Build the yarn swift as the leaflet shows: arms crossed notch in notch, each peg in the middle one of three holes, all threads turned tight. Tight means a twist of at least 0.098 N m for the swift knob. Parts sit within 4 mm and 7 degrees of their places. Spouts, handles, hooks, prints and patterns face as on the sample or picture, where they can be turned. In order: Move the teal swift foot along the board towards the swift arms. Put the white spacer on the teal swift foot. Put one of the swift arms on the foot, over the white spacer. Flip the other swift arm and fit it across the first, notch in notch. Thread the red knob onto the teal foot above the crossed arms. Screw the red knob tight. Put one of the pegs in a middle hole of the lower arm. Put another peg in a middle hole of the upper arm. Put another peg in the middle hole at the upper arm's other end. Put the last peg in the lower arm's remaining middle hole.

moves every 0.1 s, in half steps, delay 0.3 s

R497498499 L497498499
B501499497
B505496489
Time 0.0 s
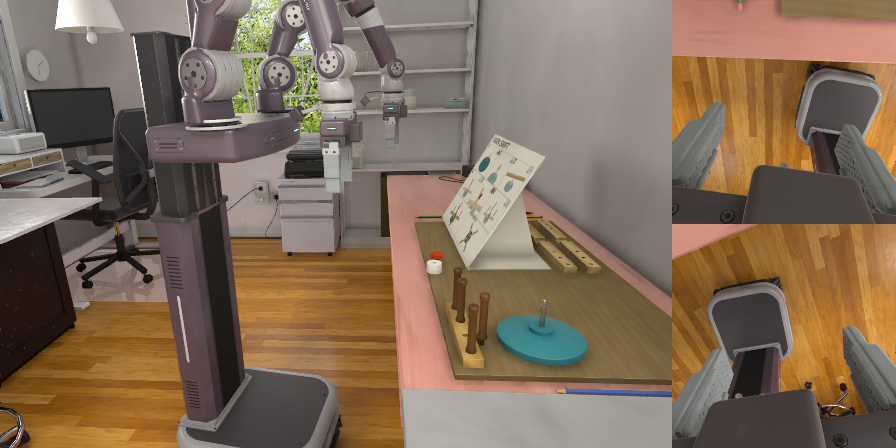C519 R501553470501600500476500403094e473432482 L543553614500600500475500403094e504439603

R499500498 B511491477
B516486465
B521482455
B525478447
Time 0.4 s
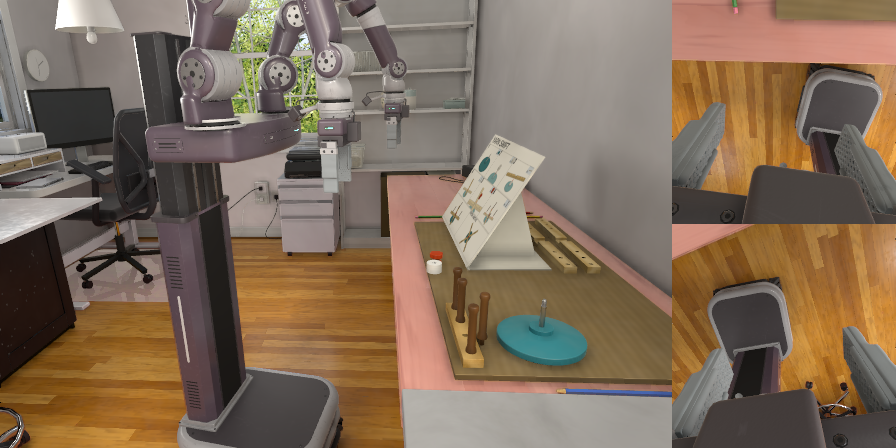C519 R499553468501600499474499404094e473432480 L545553611500600500473500404094e505439601

B528475438
B530472432
B533470427
B534469425
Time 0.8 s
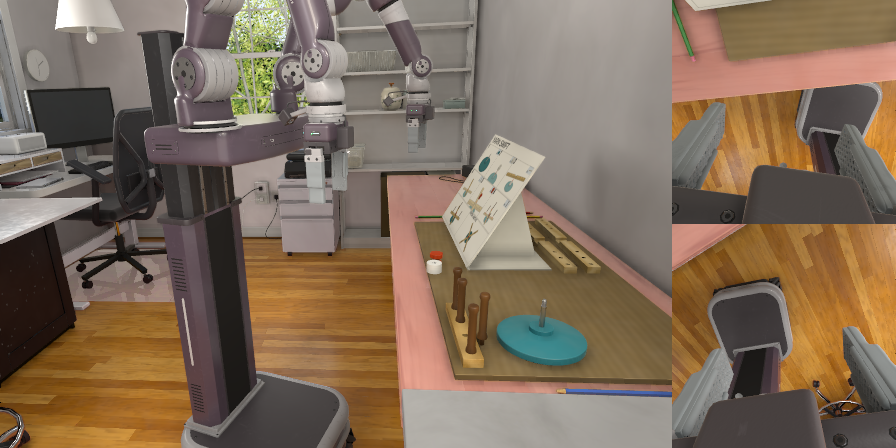C519 R495553447500600499460500408094e470432465 L560553582500600500459500409094e518439581

B535468423
B534468423
B533469424
B532471428
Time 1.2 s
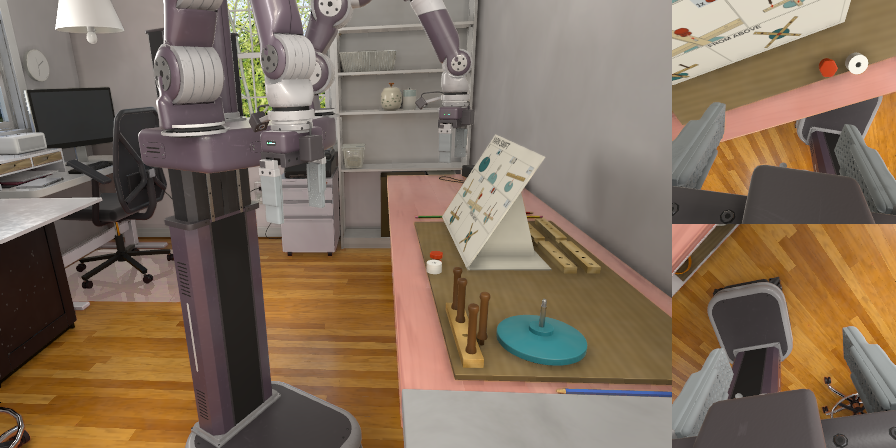C519 R481553418500600500440500420094e461432442 L575553536500600500440500420094e533439545

B530473434
B527476441
B523480450
B518484460
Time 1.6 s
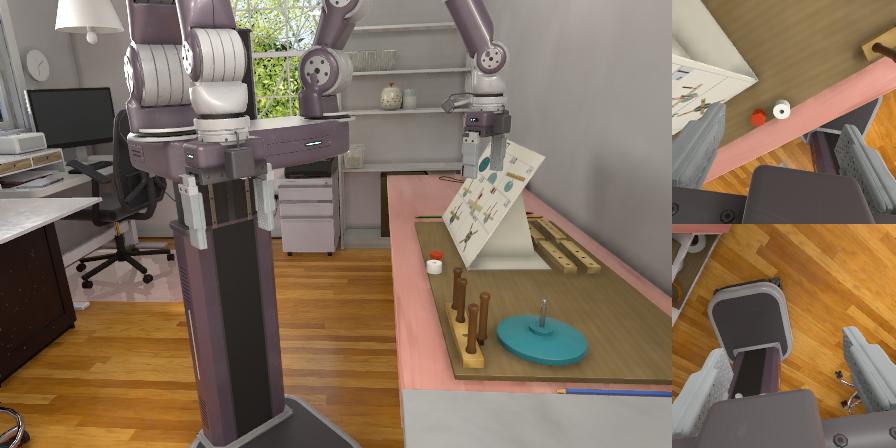C519 R460553393500600500424500435094e446432421 L578553487500600501424500435094e540439504

B513488470
B509493481
hold
hold
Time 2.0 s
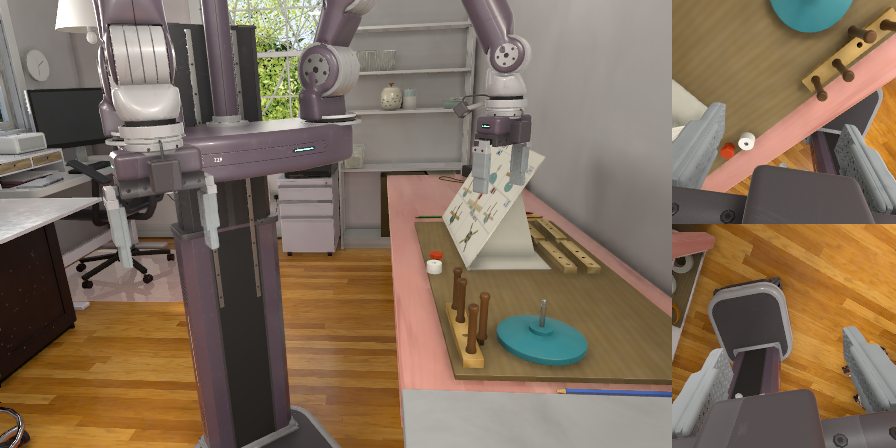C519 R445553380500600500415500447094e434432409 L575553455500600501415500447094e539439476

hold
hold
hold
hold
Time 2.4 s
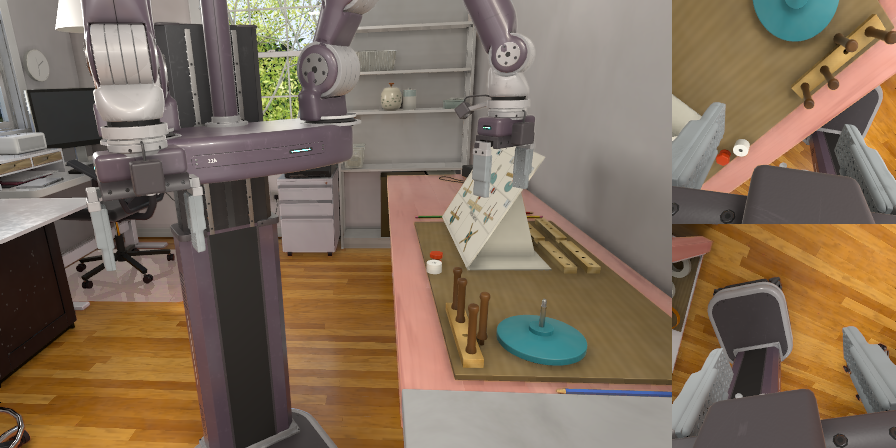C519 R442553379500600499414500448094e431432406 L574553451500600500414500449094e538439470

L501508494500500500460
L505522490500500500460
L513542480500500500460
L520558468499500498476
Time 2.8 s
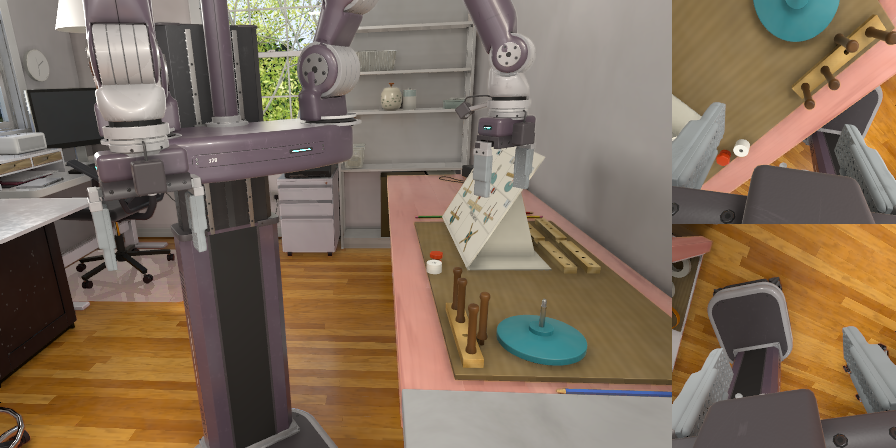C519 R442553378500600500414500448094e431432406 L574553451500600500414500449094e539439470

L523566461
L522570460
L523570461
L521570463
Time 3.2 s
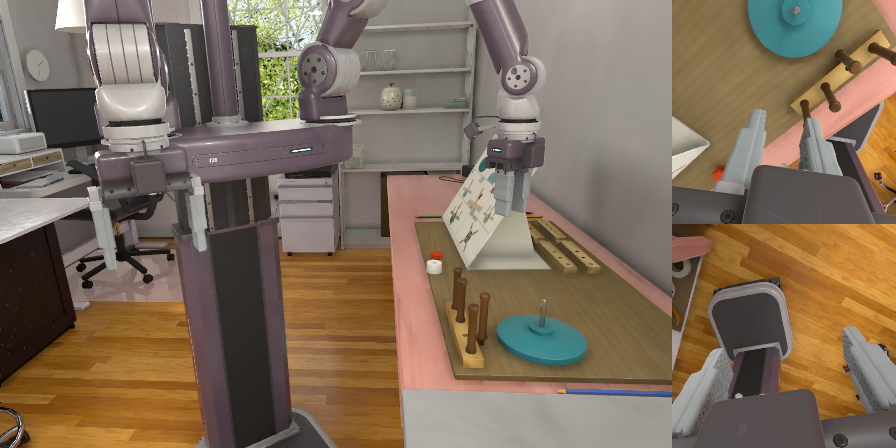C519 R443553379500600499414500448094e431432406 L578564445500600501414500449031e544447465

L521568463
L520562465
L516546473
L510530482
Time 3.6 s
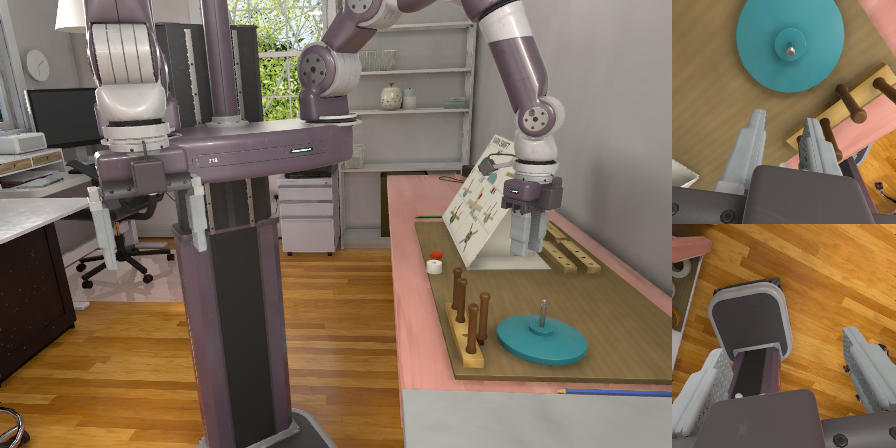C519 R443553379500600499414500448094e431432406 L583580436500600501414500449031e551462457

L503512493
hold
L498498501
hold
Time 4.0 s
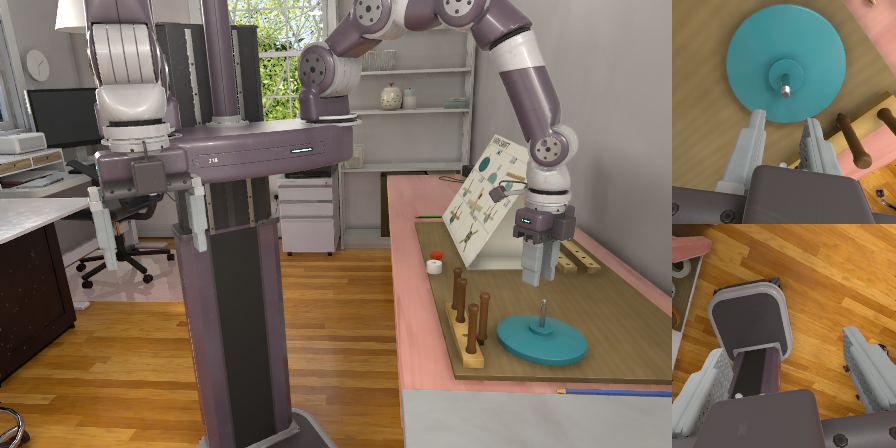C519 R443553379500600499414500448094e431432406 L586589431500600501414500449031e554473452

L500500500
L501506497
L502516496
L506532491
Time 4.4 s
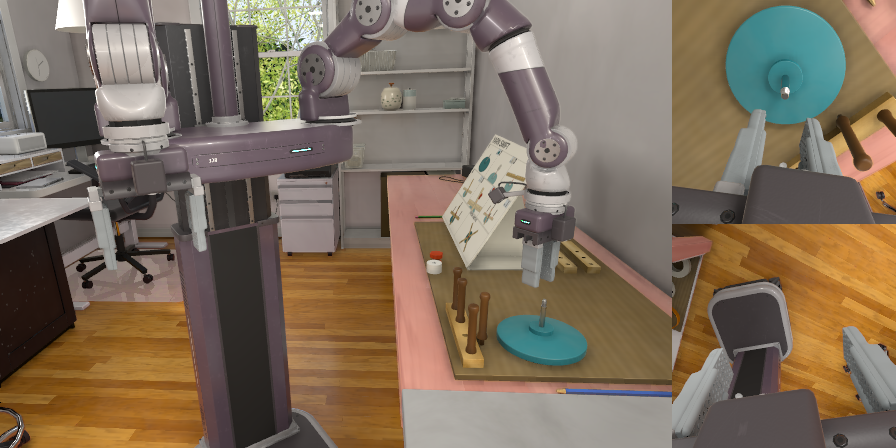C519 R442553379500600499414500448094e431432406 L586589431500600500414500449031e554474452

L508544487
L506548491500500500500
L504544495
L501538497
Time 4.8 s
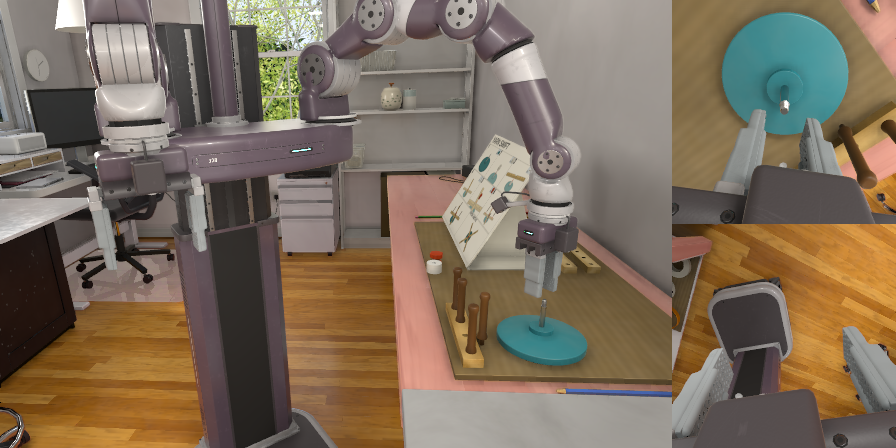C519 R442553379500600499414500448094e431432406 L587595429500600500414500449031e555478451

L497534499
L498524501
L500514500
L498506501
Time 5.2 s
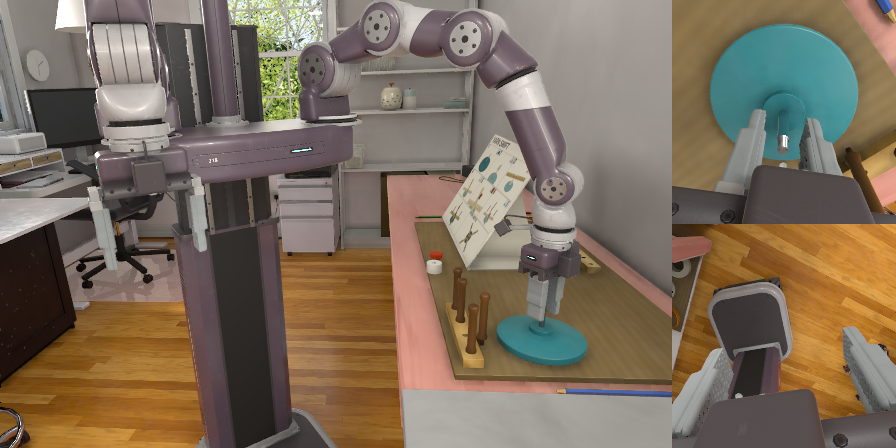C519 R443553379500600499414500448094e431432406 L588605428500600501414500449031e557488450

hold
hold
hold
hold
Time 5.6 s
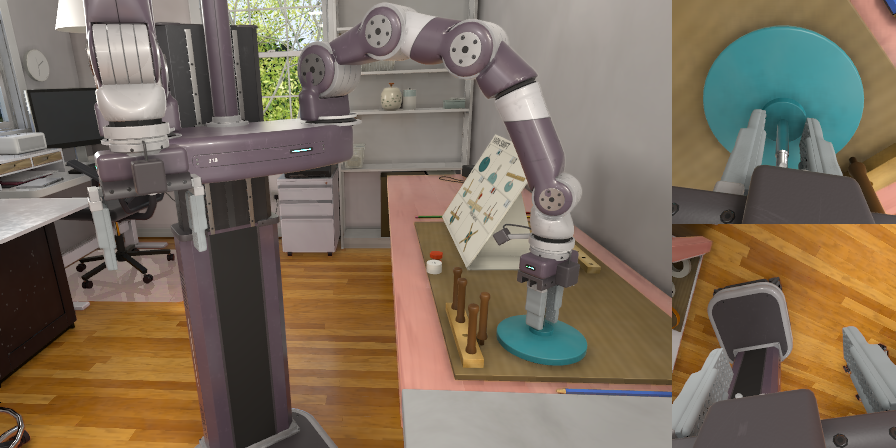C519 R443553379500600499414500448094e431432406 L588608428500600501414500449031e557492449

hold
L498496501
hold
L498496504
hold
L498498501
L498498501500500500476
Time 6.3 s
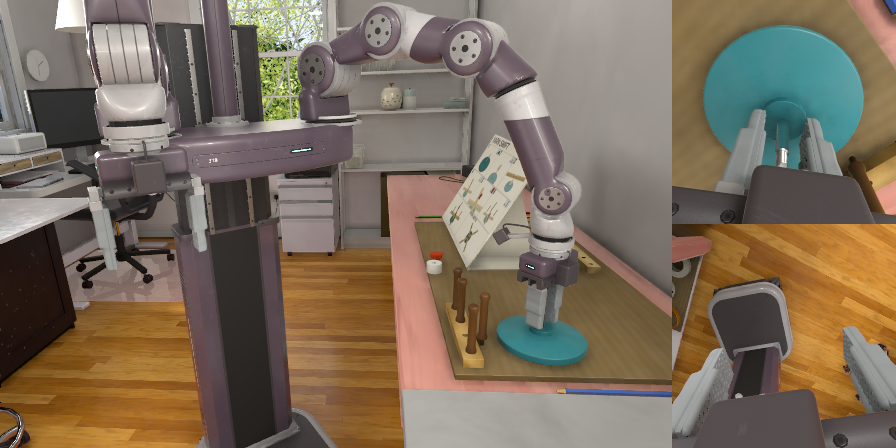C519 R443553379500600499414500448094e431432406 L588608428500600500414500449031e557492449

hold
L498498501
L498498501500500500497
hold
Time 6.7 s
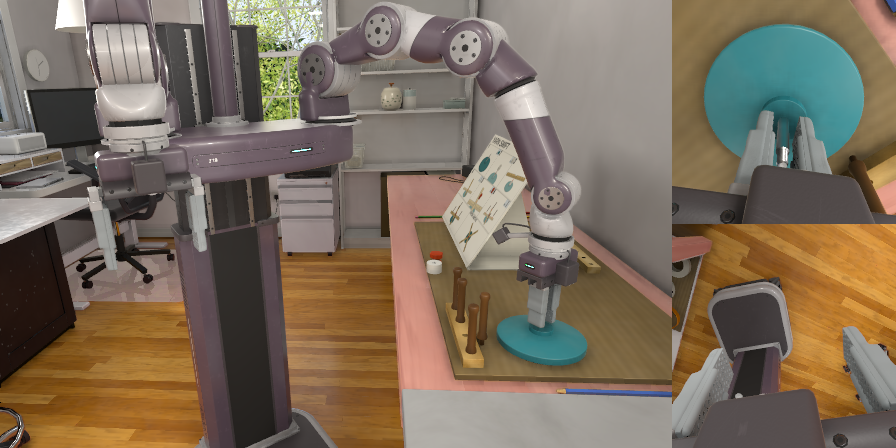C519 R443553379500600499414500448094e431432406 L588608428500600500414500449009e557492449

L498492501500500500497
L498484501
L498468501
L499452503
L507442507
L515436519
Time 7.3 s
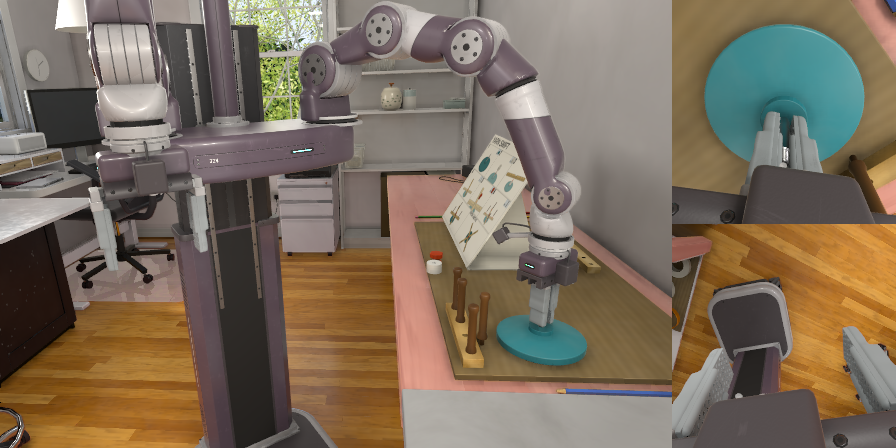C519 R443553378500600500414500448094e431432407 L588608429500600501414500449009e557491450

L529454538
L542476554
L547490565
L545490562
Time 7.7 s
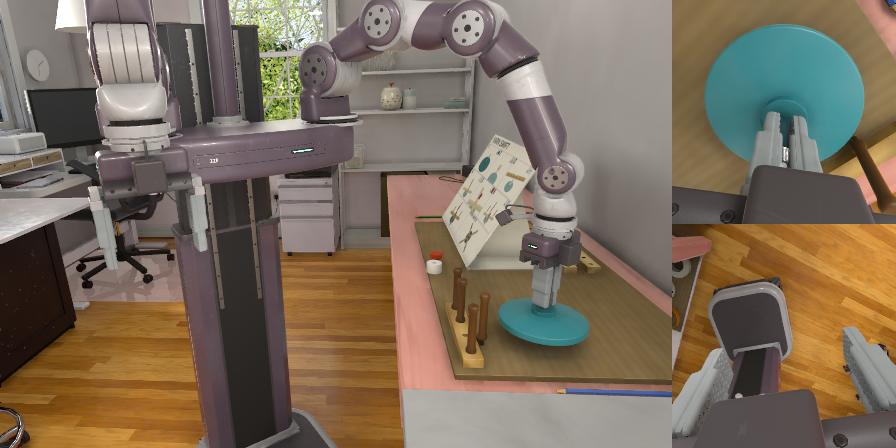C519 R443553379500600499414500448094e431432407 L590599432500600501414500449009e557484452

L533488548
L520486530
L510482512
hold
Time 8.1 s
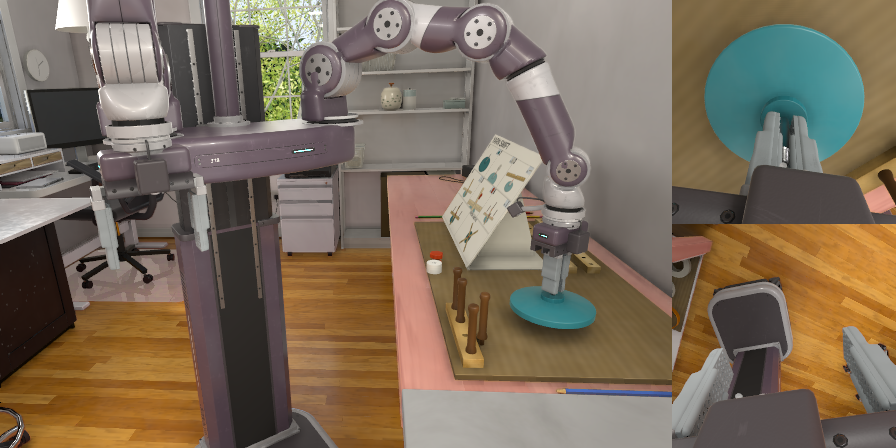C519 R443553379500600499414500448094e431432407 L600600446499600501414500449009e563485461

hold
hold
hold
hold
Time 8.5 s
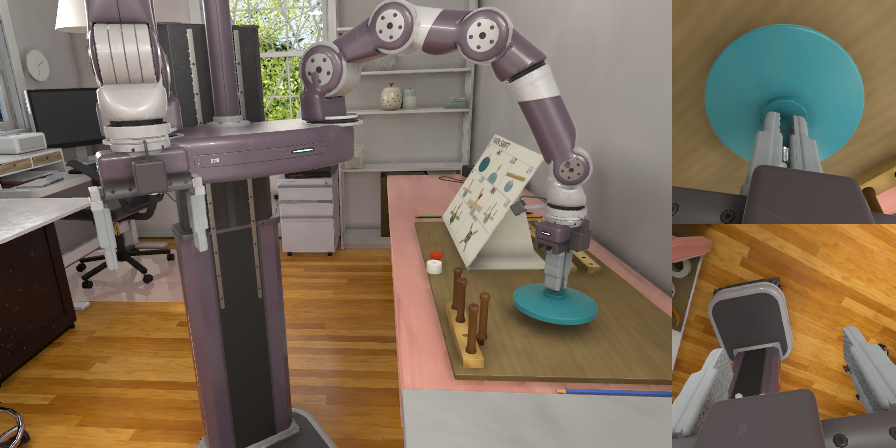C519 R443553379500600499414500448094e431432406 L603601448500600501414500449009e565486463

L496480500
L494480499
hold
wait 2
L497488502
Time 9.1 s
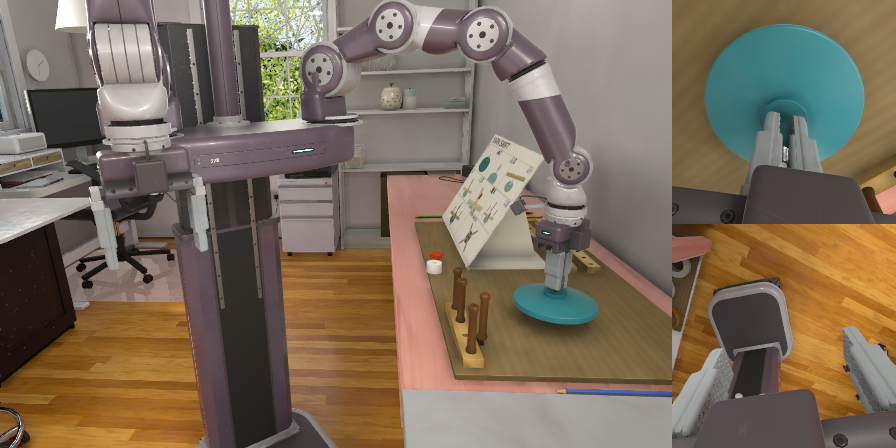C519 R443553379500600499414500448094e431432407 L602600448500600501414500449009e565486463

L497496502
L496504500
L497508499
L497506499
L497502502
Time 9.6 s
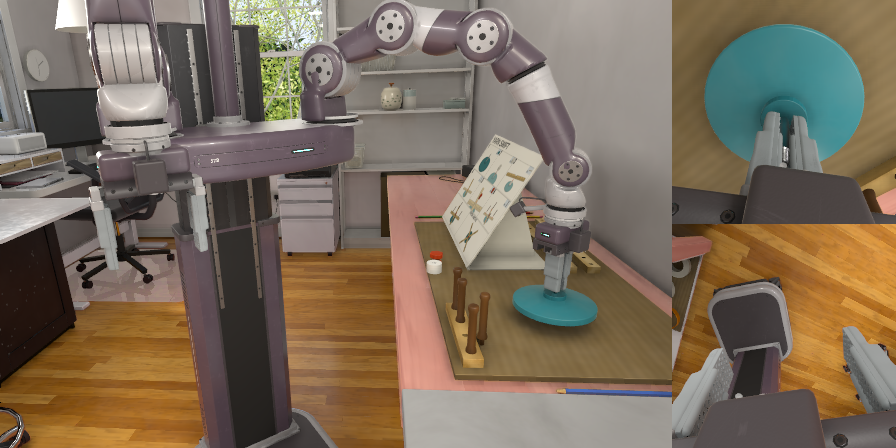C519 R443553379500600499414500448094e431432407 L602602448500600501414500449009e565487463

L498494501
L496490500
hold
hold
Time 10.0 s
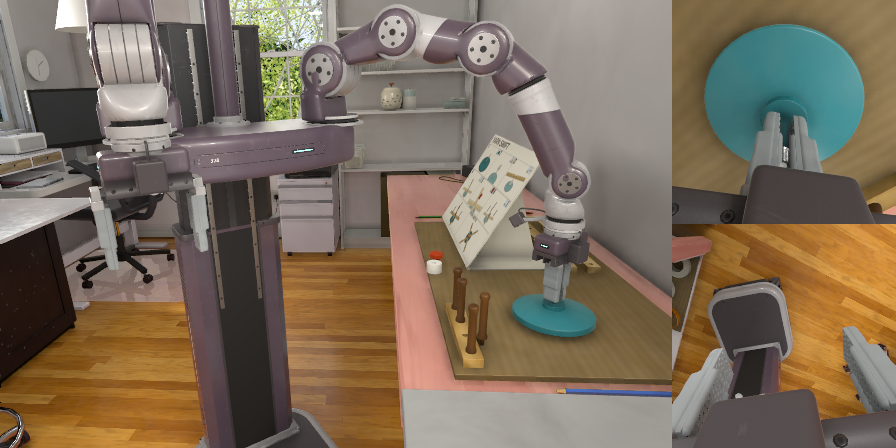C519 R443553379500600499414500448094e431432407 L603607448500600501414500449009e565492463

hold
hold
hold
L498498501500500500540
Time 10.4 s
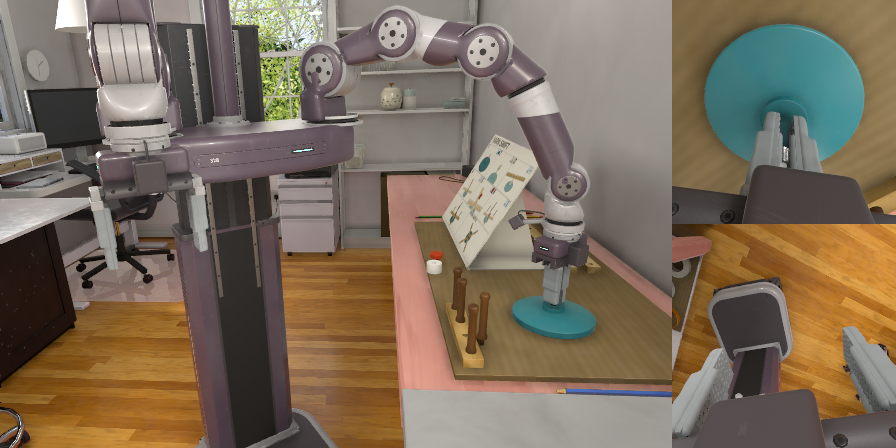C519 R443553379500600499414500448094e431432406 L602608448500600501414500449009e565492463

L498498501500500500540
L496498500500500500540
L494502502500500500513
hold
hold
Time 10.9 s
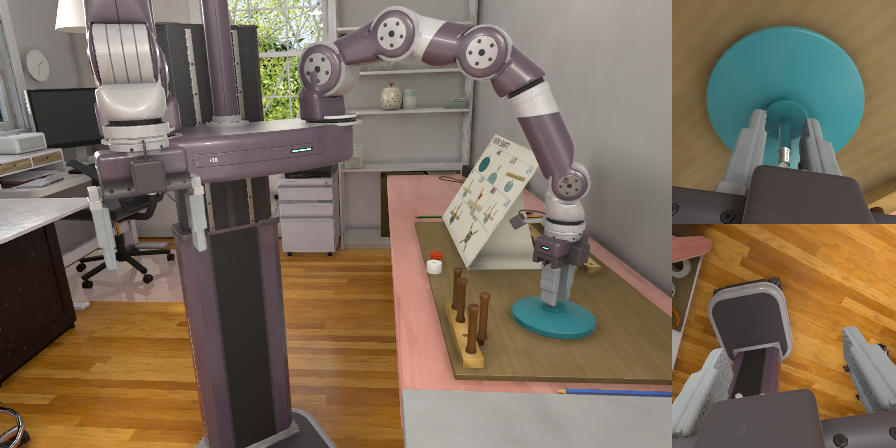C519 R442553379500600499414500448094e431432406 L603607448500600500414500449046e566493463

L497496502
L497488502
L497478502
L498462501
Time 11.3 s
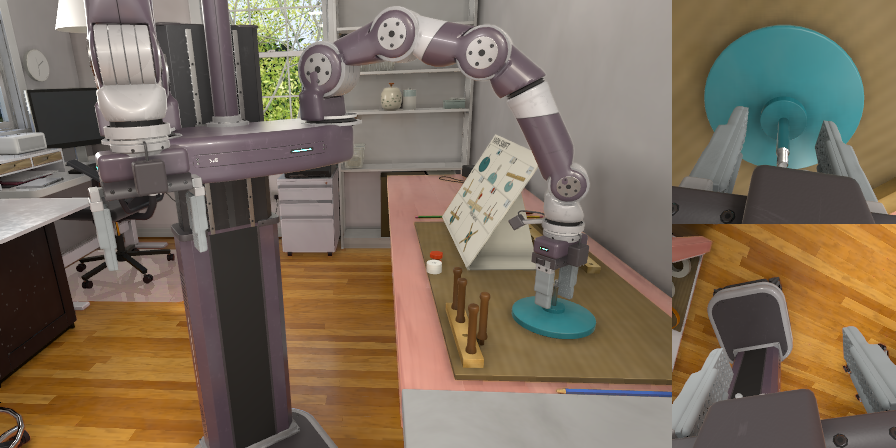C519 R443553379500600499414500448094e431432406 L602608448500600501414500449059e566493463

L497448502
L493444507
L486448519500502500500
L473466539500506500500
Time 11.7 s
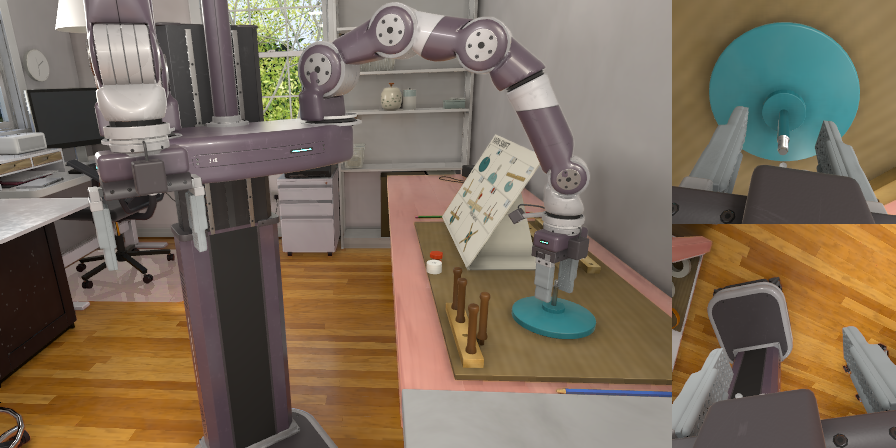C519 R443553379500600499414500448094e431432406 L602603448500600500414501449059e565489463

L457484559500510500500
L448496574501512502500
L442502580501514502500
L440504584500514500500
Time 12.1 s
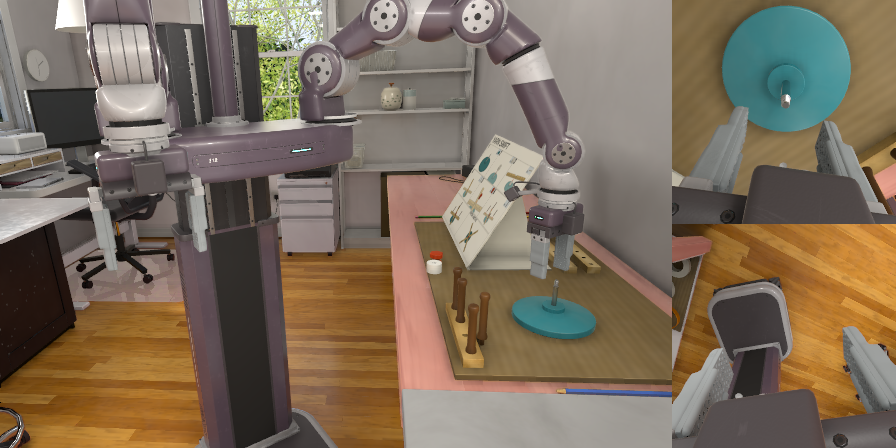C519 R443553379500600499414500448094e431432406 L599593452501600500413501451059e563478466

L440504584500514500500
L440504584501514502500
L442504583501514502500
L442506583500514500500
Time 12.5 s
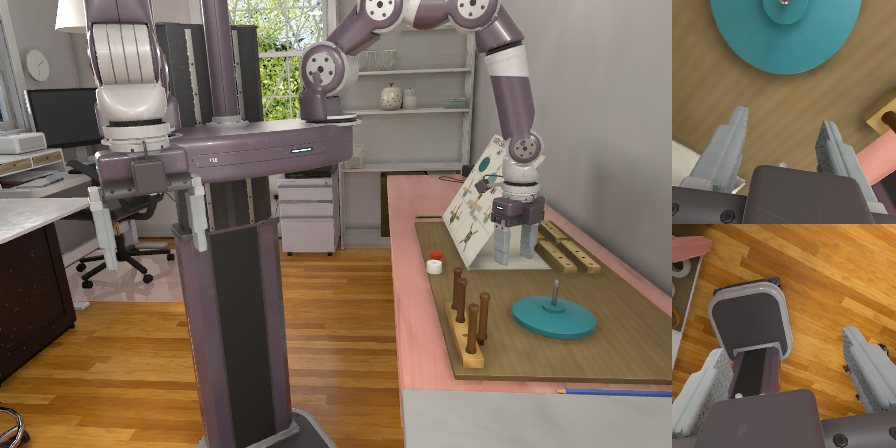C519 R443553379500600499414500448094e431432406 L587594469501600500408500460059e562471475

L440506584500514500500
L440506584500514500500
L439506582500514500500
Re498500501 L442504580501514502500e490504576
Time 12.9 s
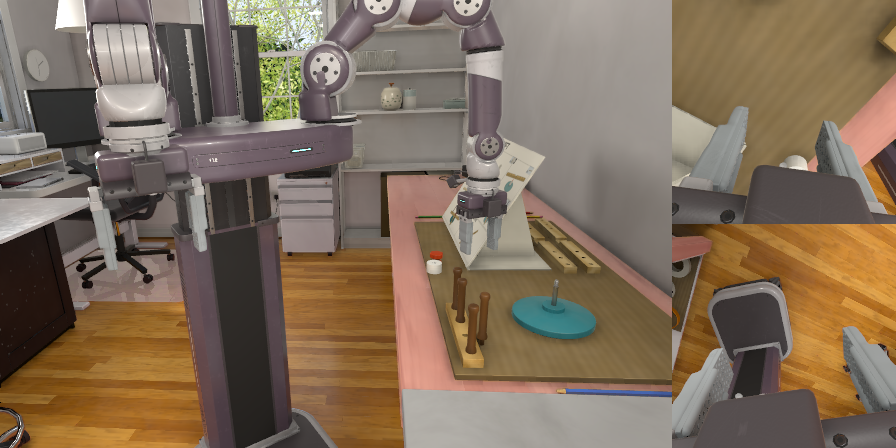C519 R443553379500600499414500448094e431432406 L575595487500600500405500470059e562469488

L448502574501514502500
L460504557501510502500
L475502535502506499500
L488500518
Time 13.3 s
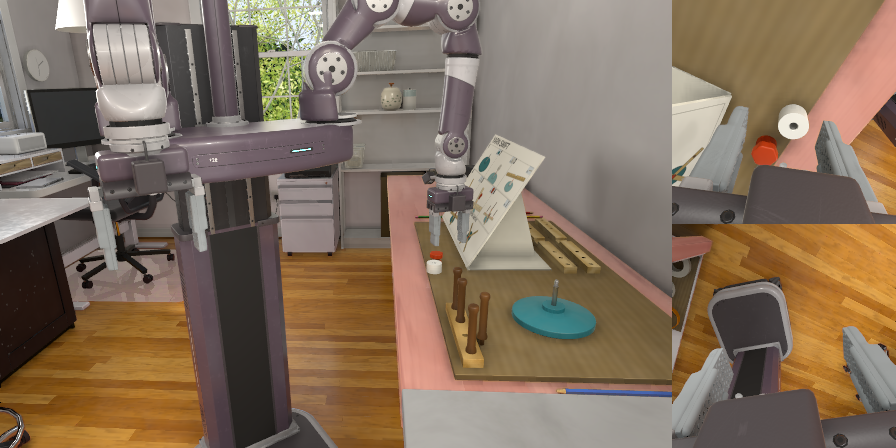C519 R443553379500600500414500448094e431432406 L562597505500600499402500480059e560470504

hold
hold
hold
hold
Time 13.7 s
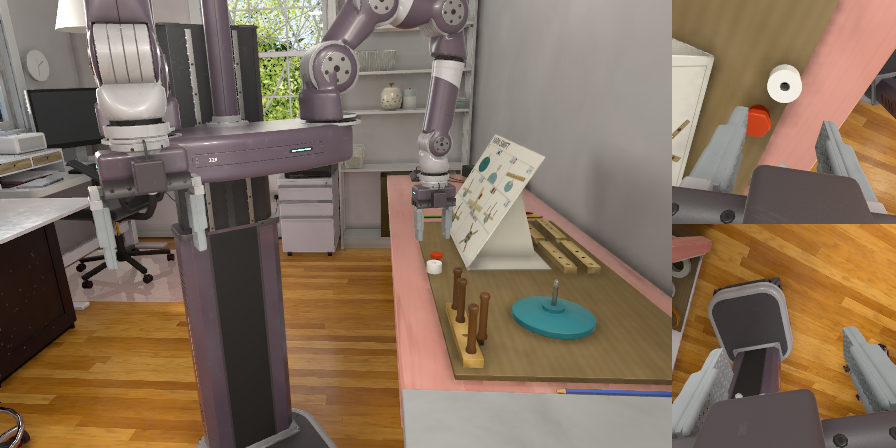C519 R443553379500600499414500448094e431432406 L556597514500600499401500486059e557470514

hold
L500500500
hold
L500500500
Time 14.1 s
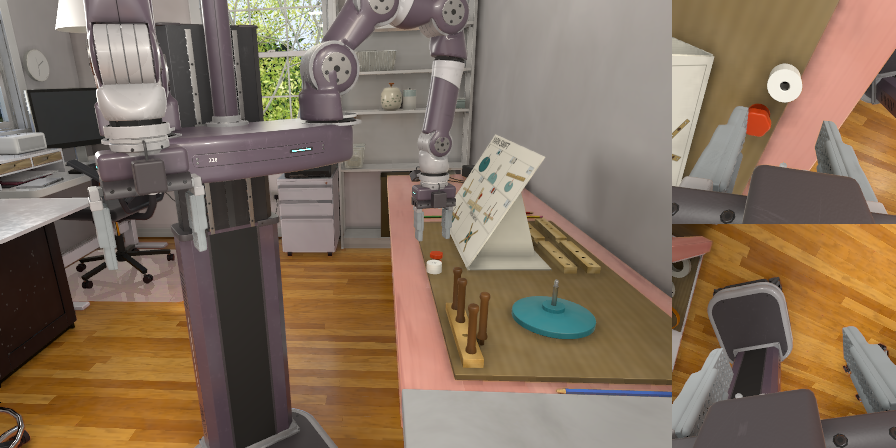C519 R443553379500600499414500448094e431432406 L556597514500600500401500486059e557470514

hold
hold
hold
L498508497
L498518494
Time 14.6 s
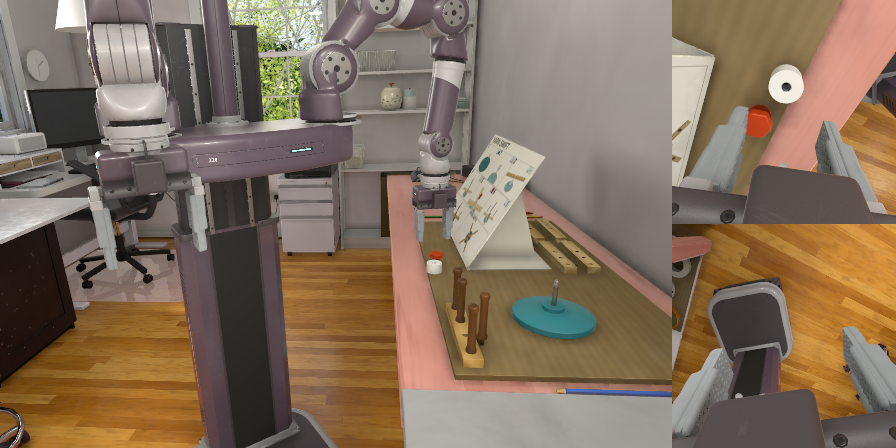C519 R443553379500600499414500448094e431432406 L556598514500600500401500486059e558471514

L498532489
L501544487
L500548488
L500546493
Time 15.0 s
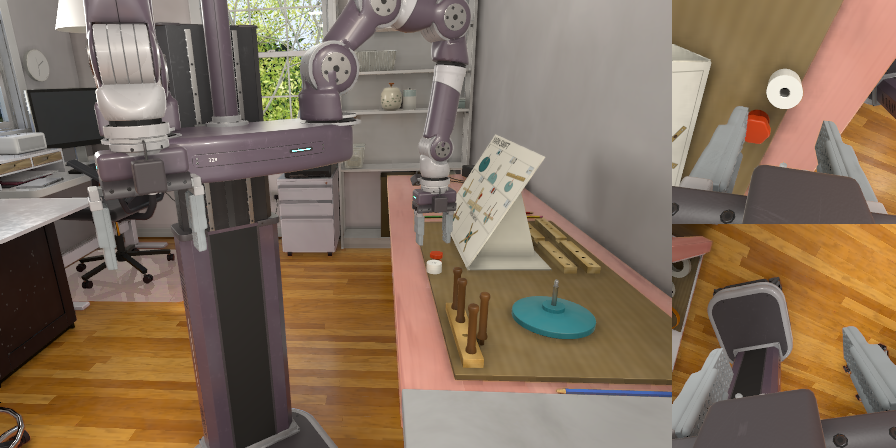C519 R443553379500600499414500448094e431432406 L556601513500600500401500486059e559473513

L501540497
L499532498
L497522499
L496514500
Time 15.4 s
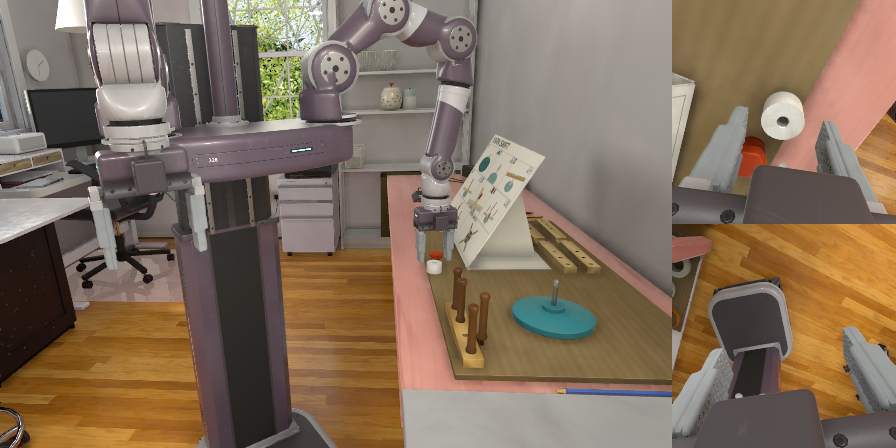C519 R443553379500600499414500448094e431432406 L557612510500600500401500486059e562484511

L498506501
hold
hold
L498498501500500500472
